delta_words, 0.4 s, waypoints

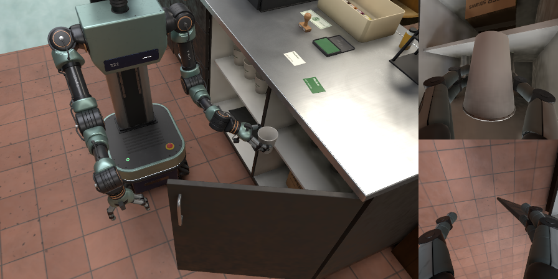R -271 1182 648, 13 99 7, 94 -15 32, 114, tips 0 -66 146, 12 65 147, -12 65 147. L 278 1168 991, 91 41 -9, 10 0 99, 64, tips 0 44 146, 12 -37 147, -12 -38 147. Camera 1758, 2 76 65, 100 -2 0

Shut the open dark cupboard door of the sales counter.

R right 41 up 80 near 51 tipnear 1 cw 5 tipright 14 close 18t500504501i500495501m500495501 L right 91 down 13 near 25 ccw 6 close 3t500498500i500500500m500502500
